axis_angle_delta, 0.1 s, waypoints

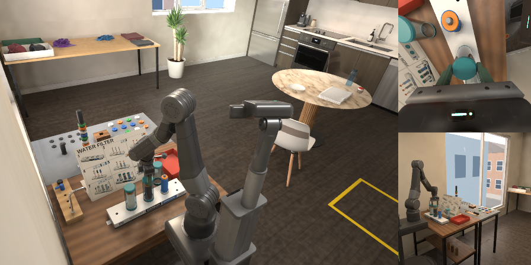R 387 108 186, 0 0 -100, -99 17 0, 57. Base. Camera -510 480 1141, 66 -50 -56, -55 -83 8

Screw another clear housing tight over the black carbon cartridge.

position: 0.0 0.0 0.1; rotation: 0.00 0.00 -1.00 16.4; gripper: 4.7
base: 0.0 0.0 0.0
